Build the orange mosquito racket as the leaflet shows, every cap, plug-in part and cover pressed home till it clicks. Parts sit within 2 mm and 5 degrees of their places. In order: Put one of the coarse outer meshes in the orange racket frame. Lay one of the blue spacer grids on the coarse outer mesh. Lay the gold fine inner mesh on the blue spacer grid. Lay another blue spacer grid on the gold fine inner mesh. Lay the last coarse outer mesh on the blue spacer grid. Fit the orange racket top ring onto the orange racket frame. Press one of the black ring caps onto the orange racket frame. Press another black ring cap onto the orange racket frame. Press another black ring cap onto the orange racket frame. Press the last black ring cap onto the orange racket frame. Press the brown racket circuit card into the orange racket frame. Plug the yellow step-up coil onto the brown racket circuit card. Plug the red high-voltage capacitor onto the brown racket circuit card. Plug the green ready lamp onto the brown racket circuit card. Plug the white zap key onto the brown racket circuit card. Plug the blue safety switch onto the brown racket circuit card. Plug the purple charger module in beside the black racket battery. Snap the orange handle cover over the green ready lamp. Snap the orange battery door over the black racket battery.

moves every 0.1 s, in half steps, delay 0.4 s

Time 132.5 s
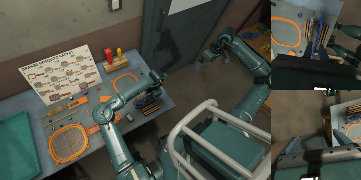C563 R608671379501600499413500451110e665646341 L532705347499600502549502413024e475656298

hold
hold
hold
L500476500
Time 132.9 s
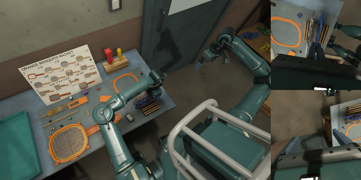C563 R608671379501600499413500451110e665646341 L532705346499600502549502413003e475656298

L498450499
L487436490
L469438481
L441460468
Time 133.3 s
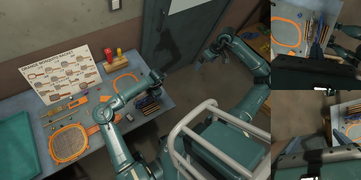C563 R608671379501600499413500451110e665646341 L532705346499600501549502413002e475656298

L417482457
L407492450
L407494450
L407496450
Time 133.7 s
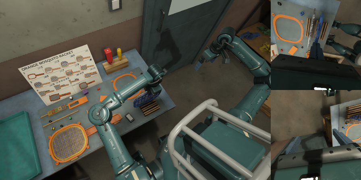C563 R608671379501600499413500451110e665646341 L527692343499600502549502413002e473650296

L407496450
L409498451500500500500e441502420
L406498451502500501500
L406500451505500504500
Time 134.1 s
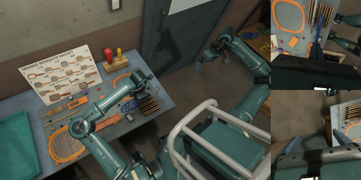C563 R608671379501600499413500451110e665646341 L507690332499600502549502413002e456651283

L406504454509500505500
L408508455511500506500
L406508454512500507500
L406508454515500510500
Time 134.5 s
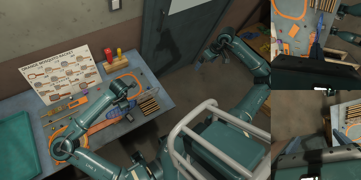C563 R608671379501600499413500451110e665646341 L487689321499600503549503413002e443652265

L406510454515500510500
L407510457514500508500
L405510456514500508500
L406510454515500510500
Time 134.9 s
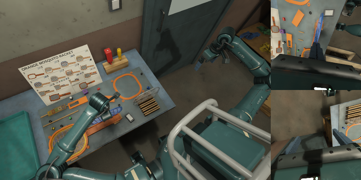C563 R608671379501600499413500451110e665646341 L466691310494599513549514414002e435655243

L406510454515500510500
L405508456515500510500
L405508456517498508500
L405508453517498508500
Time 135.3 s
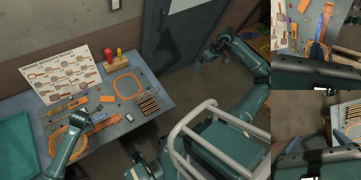C563 R608671379501600499413500451110e665646341 L446693299488596523547527416002e435658219

L408510455514500508500
L417520460512500507500
Re499500502 L434532468511500506500e523504462
L459538481506500505500
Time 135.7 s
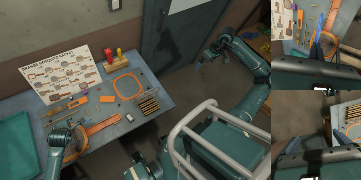C563 R608671379501600499413500451110e665646341 L425695288481592535545540420002e441659198

L485534493503500502500
L498522499
hold
hold
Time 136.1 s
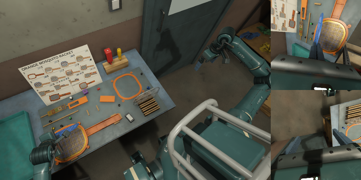C563 R608671379501600499413500451110e665646341 L409701279476587543543549424002e447659187

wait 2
L499514507500498500500
L496524512499498502526
L495520509
L498506503
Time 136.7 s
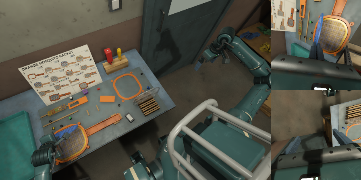C563 R608671379501600499413500451110e665646341 L408704279476587543542549424002e448659186

hold
hold
hold
L502504497
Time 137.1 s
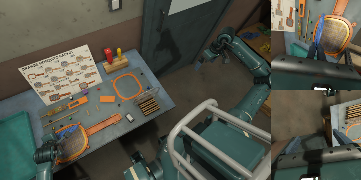C563 R608671379501600499413500451110e665646341 L408708281475587542543549424014e447659187

L513524477
L522546456
L525562446
L526570451
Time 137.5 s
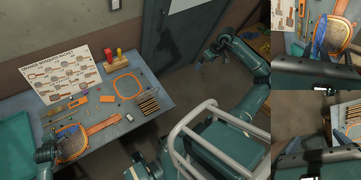C563 R608671379501600499413500451110e665646341 L407708281475587542543549424028e447659187

L521574461
L518576468
L513568477e501504498
L510556485
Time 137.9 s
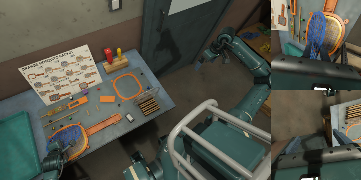C563 R608671379501600499413500451110e665646341 L412719272474587542543549424028e451658181

L505542491
L502530494
L503516492
L506504489
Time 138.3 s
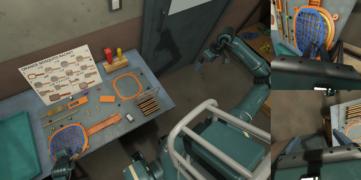C563 R608671379501600499413500451110e665646341 L416734265475587542542549424028e454657178

L507498488
L507494488
L506482489
L506468489
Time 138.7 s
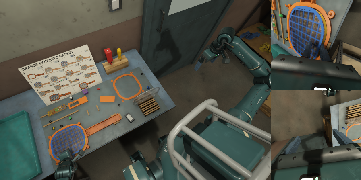C563 R608671379501600499413500451110e665646341 L417740264474587542542549424028e453657179

L505466491
L503474492
L501486498
hold
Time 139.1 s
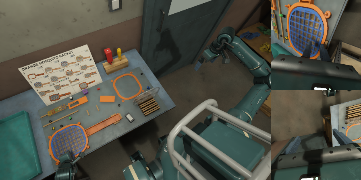C563 R608671379501600499413500451110e665646341 L418737261474587542542549424028e456656176

hold
hold
hold
L504484518494500495496
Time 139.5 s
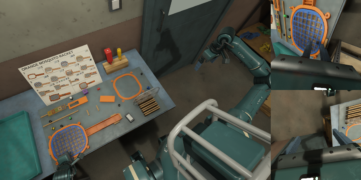C563 R608671379501600499413500451110e665646341 L419732260475587542542549424028e459654173

L513466538485500490500
L528454555480500489500
L540452565480500489500
L555454569482500491500
L568460569483500492500
L575466567487500494500
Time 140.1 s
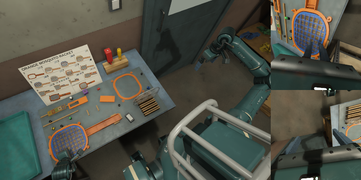C563 R608671379501600499413500451110e665646341 L420728264478590538544544422024e455655177

L577470564489500494500
L578474562492500494500e465508592
L581476562494500495500e471502597
L583474563492500497500
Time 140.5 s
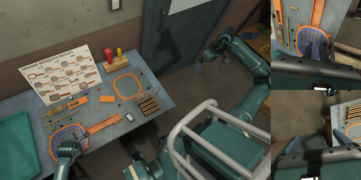C563 R608671379501600499413500451110e665646341 L431719279485596525547529417024e444659191

L581474562492500497500
L581474562494500495500
L581474562494500495500
L583474563492500497500
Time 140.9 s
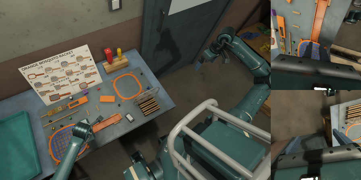C563 R608671379501600499413500451110e665646341 L448712294489598519548522415024e436662211

L583474563492500497500
Re500500500 L581474562494500495500e531480606
L581474562494500495500
L580474560494500495500
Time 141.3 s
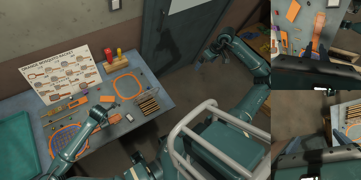C563 R608671379501600499413500451110e665646341 L466707308492599513549515414024e434662236

L580476560495500496500
L579480558495500496500
L579486555495502496500
L577490551
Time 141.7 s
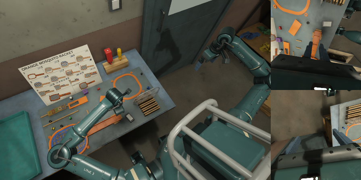C563 R608671379501600499413500451110e665646341 L484701322495600507550509414024e441658261

L572496547498500499500
L571502543
L569506539
L565508537
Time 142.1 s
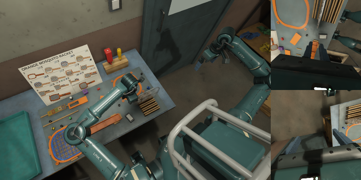C563 R608671379501600499413500451110e665646341 L501696336498600503549504413024e453655280

L562510534
L550508527
L535506520
L517502511
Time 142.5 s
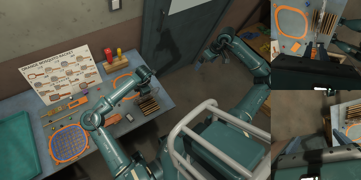C563 R608671379501600499413500451110e665646341 L517696346498600502550502413024e466654292

hold
L500500500
hold
hold
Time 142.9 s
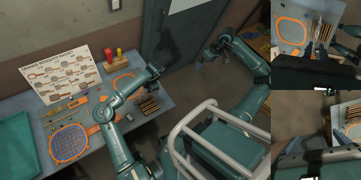C563 R608671379501600499413500451110e665646341 L528698352498600502550502413024e477654299

L498510499
L498520499
L498524499
L498522499
L500520500
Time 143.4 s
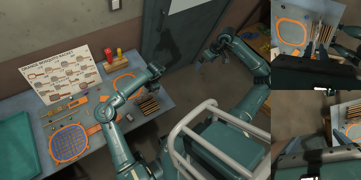C563 R608671379501600499413500451110e665646341 L528698353498600502549503413024e477654299

L500518500
L500510500
hold
hold
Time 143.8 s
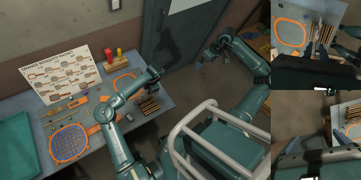C563 R608671379501600499413500451110e665646341 L528703352498600502549503413024e476656299

L500500500500500500476
hold
hold
hold
hold
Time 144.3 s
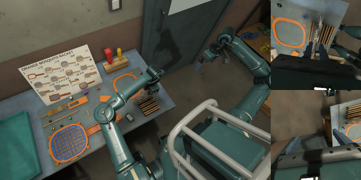C563 R608671379501600499413500451110e665646341 L528705352498600502549503413024e476658299

hold
hold
hold
L500474500
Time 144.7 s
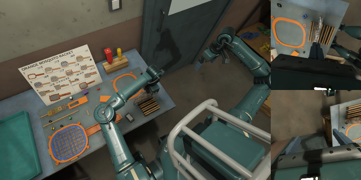C563 R608671379501600499413500451110e665646341 L528705352498600502550503413002e476658299

L498450499
L486436492
L468438480
L439458467
L418484455e424486450
L407494450e419484438
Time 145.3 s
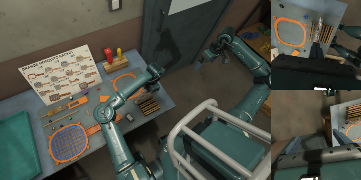C563 R608671379501600499413500451110e665646341 L528700352498600502550503413001e476655299

L407496450e422486431
L407496450
L407494450
L409496451
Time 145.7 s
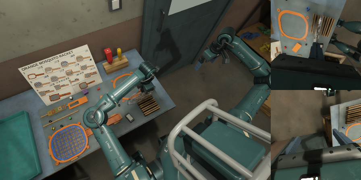C563 R608671379501600499413500451110e665646341 L516691345498600502550503413001e466650292

L407498450502500501500
L407500450505500504500
L410504449508500506500
L411506448511500506500
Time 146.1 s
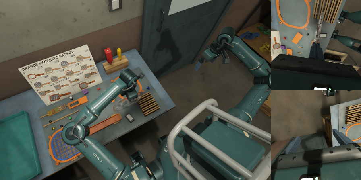C563 R608671379501600499413500451110e665646341 L496690334499600503549503413001e450649276

L409508448512500507500
L409508448514500508500
L411508448514500508500
L411508448514500508500
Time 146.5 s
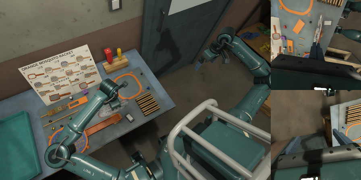C563 R608671379501600499413500451110e665646341 L476690322496600506549507413001e439652257

L411510448514500508500
L411510448515500510500
L410508446515500510500
L411508448515500507500
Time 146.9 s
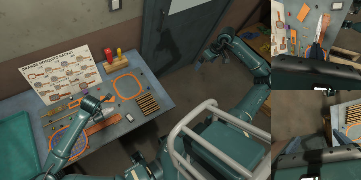C563 R608671379501600499413500451110e665646341 L456692309491598517548519415001e434656233

L409508448515500507500
L410508446515500510500
L411510448515500510500
L424520455512500507500
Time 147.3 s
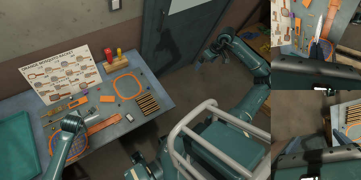C563 R608671379501600499413500451110e665646341 L437694297484595528546532417001e437659210

L436530462511498506500
L462536477
L486536492502500501500
L498520499
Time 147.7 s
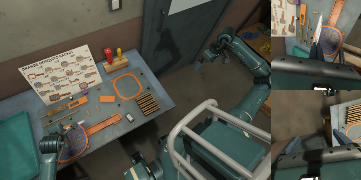C563 R608671379501600499413500451110e665646341 L417696285478590539544544422001e444659192

hold
L500500500
hold
L502500501
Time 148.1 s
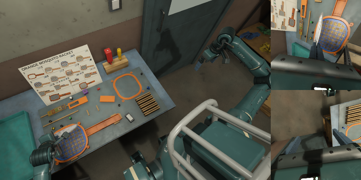C563 R608671379501600499413500451110e665646341 L408703279475587543543549424001e448658186

hold
hold
hold
L495514506
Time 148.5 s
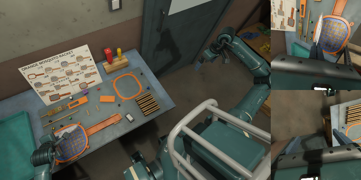C563 R608671379501600499413500451110e665646341 L408704279475587543543549424001e448658186

L490524513502500501527
L493518509
L498506503
hold
L500500500
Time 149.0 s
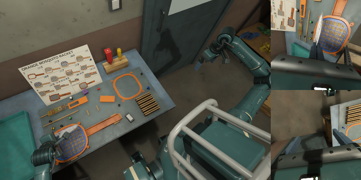C563 R608671379501600499413500451110e665646341 L408705279475587543543549424001e447658186

hold
L502504497
L511520480
L521540463e522502466
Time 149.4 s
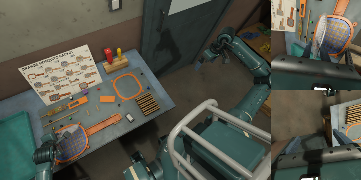C563 R608671379501600499413500451110e665646341 L407707281475587543542550424028e447659187

L525550456
L525556456
L521562461
L518564468
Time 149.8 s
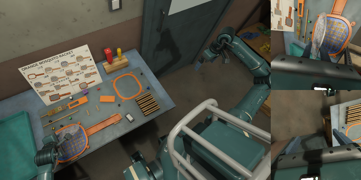C563 R608671379501600499413500451110e665646341 L409710278475587543542550424028e448658186

L514564473
L512560479
L508552486e497506500
L505544491
